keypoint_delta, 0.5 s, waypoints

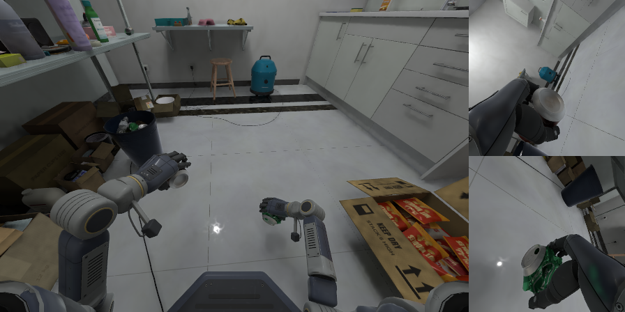R 185 728 377, 6 96 28, -92 -6 40, 95, tips 15 -10 123, 21 103 125, 4 97 125, -12 98 122, -28 106 101. L -181 377 324, 0 82 58, -57 47 -67, 64, tips 15 -14 124, 21 -97 127, 4 -90 125, -13 -90 122, -27 -91 108. Base. Head 0 42. Camera 892, 0 67 74, 100 0 0

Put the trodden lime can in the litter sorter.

R503384471468505518513479532t497508501i500493502m500492500r500496501l500500500 L500500500509493510491507489t501489499i500501499m501507500r500501500 B500500500 E499499
